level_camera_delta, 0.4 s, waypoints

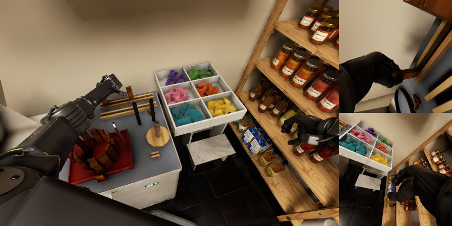R 366 417 230, -1 100 0, 13 1 99, 26, tips 13 20 105, 19 59 105, 5 59 105, -8 34 56, -18 32 50. L -371 616 588, -55 82 -17, 29 0 -96, 9, tips 13 -26 105, 20 -48 106, 5 -48 105, -8 -34 51, -18 -33 46. Base. Head 17 52. Camera 719, 0 79 61, 100 0 0

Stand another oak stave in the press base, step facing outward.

R499500500500500500499t500500500i500500500m500499500r500500499l500500500 L499491499500500500491t502484494i498509497m500505497r500500497l500499497 B500500499 E499500
